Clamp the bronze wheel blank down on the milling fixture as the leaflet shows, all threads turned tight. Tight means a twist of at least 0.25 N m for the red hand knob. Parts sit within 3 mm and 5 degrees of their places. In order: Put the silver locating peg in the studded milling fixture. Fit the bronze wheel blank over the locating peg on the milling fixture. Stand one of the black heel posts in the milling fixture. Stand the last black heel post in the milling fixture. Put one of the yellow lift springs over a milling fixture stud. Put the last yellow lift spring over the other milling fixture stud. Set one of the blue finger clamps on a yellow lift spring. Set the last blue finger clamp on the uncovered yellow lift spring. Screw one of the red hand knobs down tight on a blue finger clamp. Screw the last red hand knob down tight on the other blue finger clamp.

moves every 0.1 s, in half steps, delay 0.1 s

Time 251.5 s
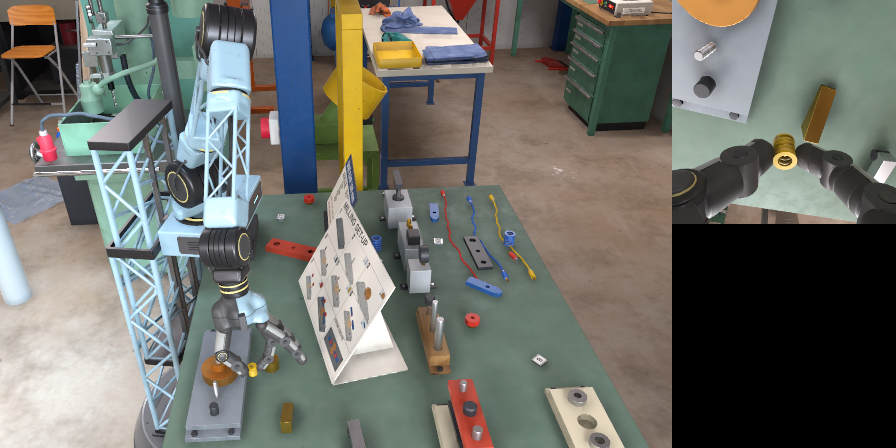C532 R443738492511598482596494529014t500481676i530605671m500518678r470605671e435584582

R405532530501504502500
R430532525501504502500
R457530516
R484522508
hold
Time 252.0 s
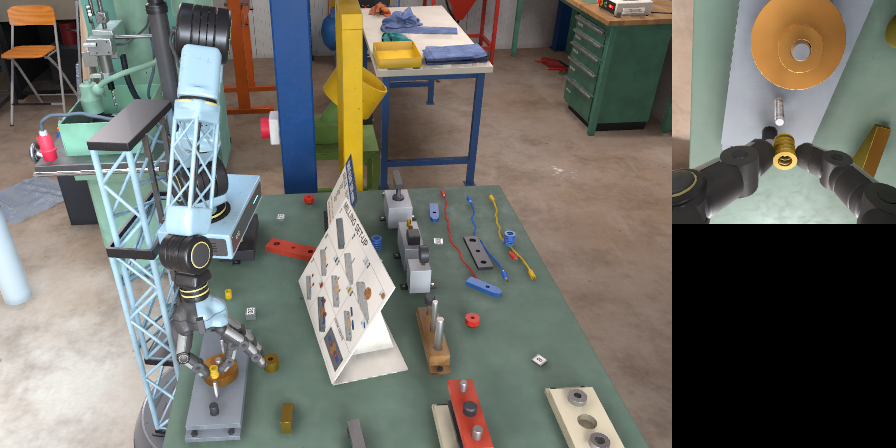C532 R425746498510598481597495525014t500481676i530605671m500518678r470605671e428584578

hold
hold
hold
R500510500
R499518503
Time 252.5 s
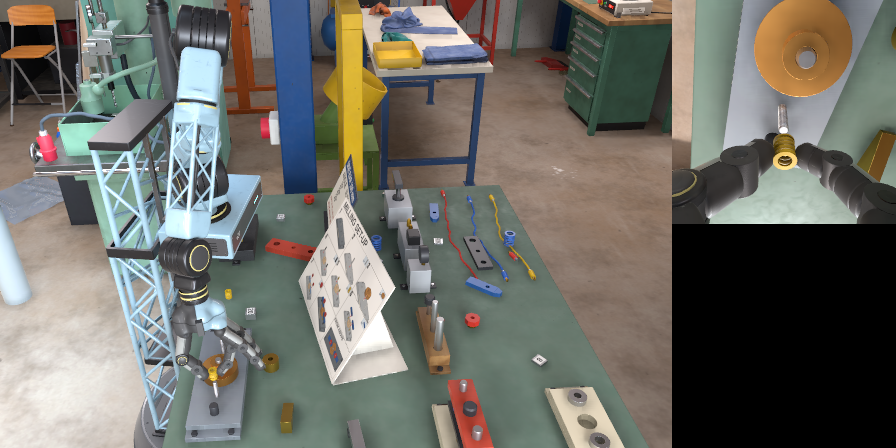C532 R425747498510598481597495525014t500481676i530605671m500518678r470605671e428585577

R499522503499500498500
R501516502
R501512502
R501510502
hold
